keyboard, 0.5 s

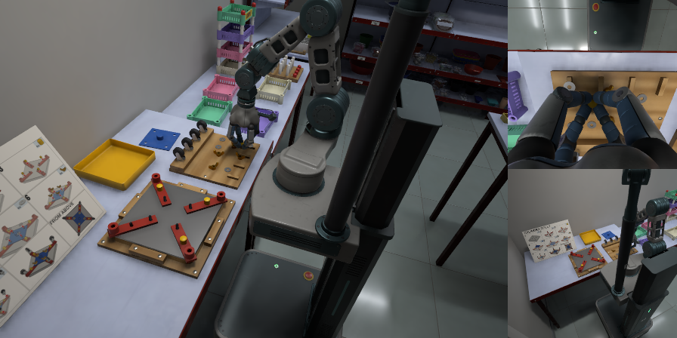R 20 707 1005, -1 100 0, -88 -1 -47, 11, tips 0 -14 157, 15 0 157, 0 15 157, -15 0 157. Base. Camera 754, 6 63 77, 100 -9 0

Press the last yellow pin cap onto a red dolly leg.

> a77 r17 s105 q8 x11
